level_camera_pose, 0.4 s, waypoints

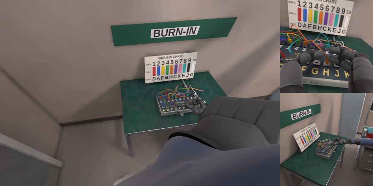R 424 853 631, -15 31 94, 98 -8 18, 13, tips 0 -19 159, 15 17 161, -15 17 160. Base. Head -35 50. Camera 954, 0 77 64, 100 0 0
R606713408485531594598492518013t500500500i500500500m500500500 B500500500 E500500

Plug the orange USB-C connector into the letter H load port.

R606714407485531594598492518013 B500501500 E501500
